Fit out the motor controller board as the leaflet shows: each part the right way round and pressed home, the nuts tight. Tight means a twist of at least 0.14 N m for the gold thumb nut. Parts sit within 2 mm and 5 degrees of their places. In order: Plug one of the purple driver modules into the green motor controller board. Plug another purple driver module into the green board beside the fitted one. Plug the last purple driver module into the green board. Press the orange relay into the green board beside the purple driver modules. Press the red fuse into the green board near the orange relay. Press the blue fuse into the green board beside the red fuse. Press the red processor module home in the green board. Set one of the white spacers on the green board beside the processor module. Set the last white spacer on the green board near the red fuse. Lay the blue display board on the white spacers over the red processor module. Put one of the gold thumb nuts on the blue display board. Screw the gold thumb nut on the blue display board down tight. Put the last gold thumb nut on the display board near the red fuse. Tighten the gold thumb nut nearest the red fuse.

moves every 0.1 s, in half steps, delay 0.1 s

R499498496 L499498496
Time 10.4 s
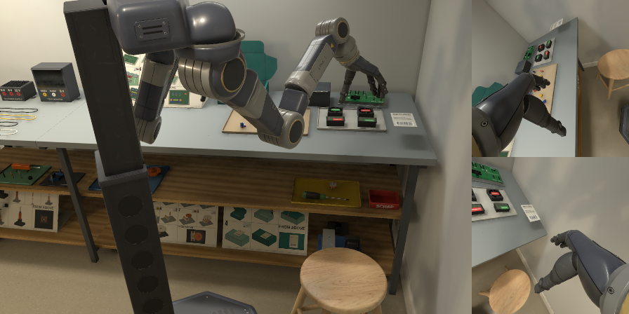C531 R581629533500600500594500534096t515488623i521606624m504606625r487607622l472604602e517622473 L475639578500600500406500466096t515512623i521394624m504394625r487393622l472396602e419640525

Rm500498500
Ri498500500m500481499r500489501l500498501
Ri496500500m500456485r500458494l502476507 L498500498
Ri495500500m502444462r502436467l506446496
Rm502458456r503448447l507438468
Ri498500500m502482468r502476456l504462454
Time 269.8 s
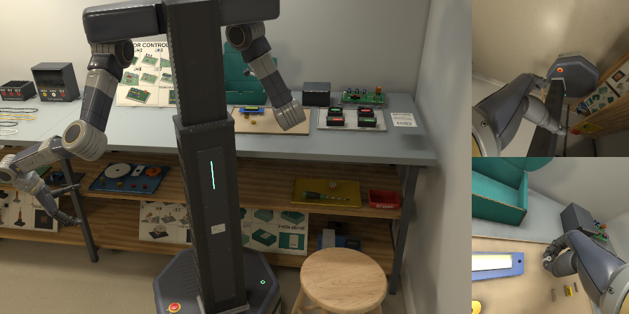C531 R531687654500600500565500576003t516537624i524556626m506554626r490541564l479539558e533652559 L353707525577538552507415552096t515512623i521394624m504394625r487393622l472396602e386635496

R502494502t500507498m499495498r500500497
R502486502r500500497l500500498
R500478500r500500497l500500498
R500468500e502504508
R504446499m500497498r500501497l500501498e498510519
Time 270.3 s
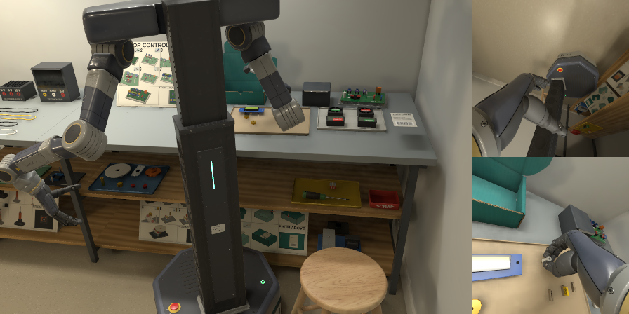C531 R531683654500600500565500576003t516537624i524555625m506553626r490540560l479539554e532652560 L353707525577538552507415552096t515512623i521394624m504394625r487393622l472396602e386635496

R512424497e488518529
R538414486e486516530
R568416473500504500500t500509497m500496498r499501499l500501499e498508521
R594440463500510500500t500510497i499495498m500495498r499501499l500501499e510496500
R612468459500514500500t500511496e516484478
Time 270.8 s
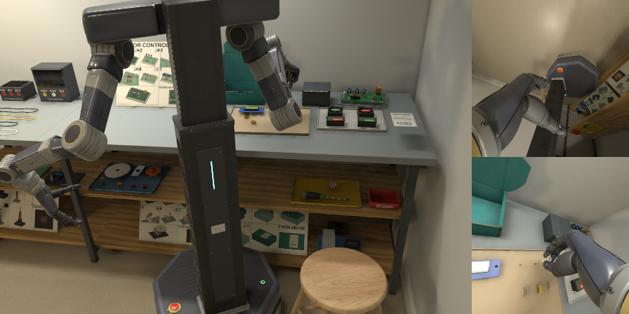C531 R541663650500600500566500575003t516537624i524555625m506554625r490542557l478541552e531655566 L353708525577538552507415552096t515512623i521394624m504394625r487393622l472396602e386635496

R623488463500516500500r500501499l500501499
R625496471500514500500
R626500487500512498500t500510497i498494498m500494497r500501499
R628500505500512498500
R624500526500512500500
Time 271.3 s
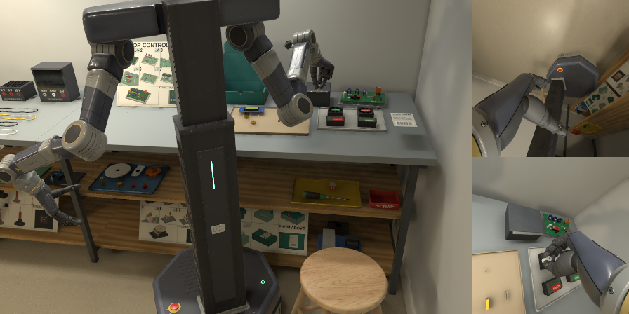C531 R575660643500600500575500566002t515538624i524555625m506554625r490543556l478542551e538650561 L353707525577538552507415552096t515512623i521394624m504394625r487393622l472396602e386635496

R622500543500512500500
R617502557502512498500
R612502564502510498500
R609504567502510498500
R606508565501512496500
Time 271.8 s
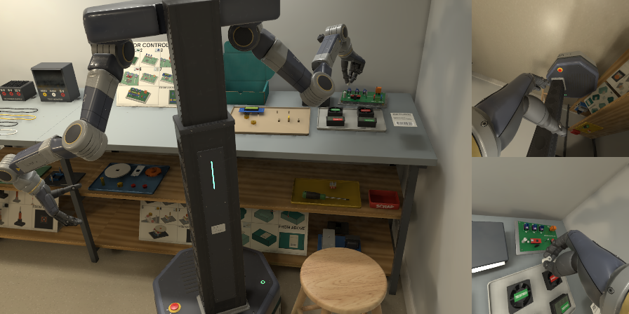C531 R608660657498600500582501558002t515537624i523555625m506554625r490543556l478542551e557637572 L353707525577538552507415552096t515512623i521394624m504394625r487393622l472396602e386635496

R594520557499510496500e530466573
R578530549500508498500
R550542532
R526548515
R509542504
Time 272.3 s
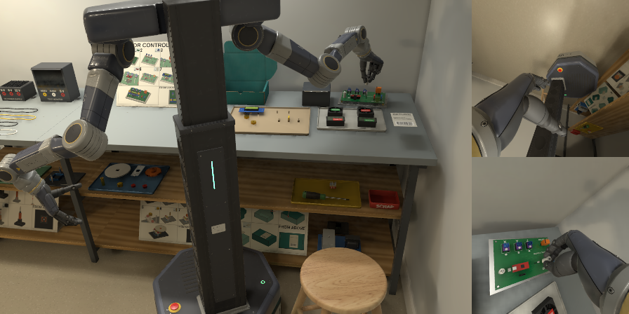C531 R629668669498600500585502552002t515537624i523555625m506554625r490543556l478542551e565627589 L353707526577538552507415552096t515512623i521394624m504394625r487393622l472396602e386635496

R500526502
R498512500
hold
hold
hold
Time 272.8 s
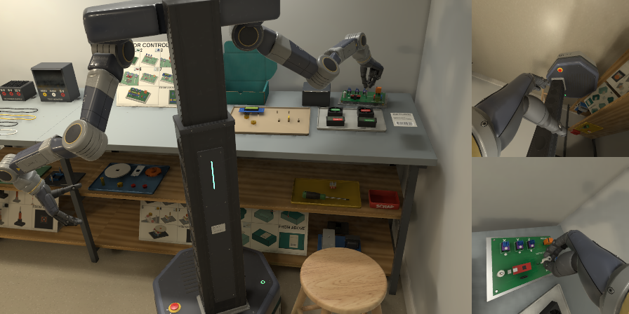C531 R629673670499600500585501552002t515537624i523555625m506554625r490543556l478542551e564629591 L353707525577538552507415552096t515512623i521394624m504394625r487393622l472396602e386635496

hold
hold
R498498498
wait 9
R498500498501500496500
R495500497500500490500
R495502497500500490500
R498502498
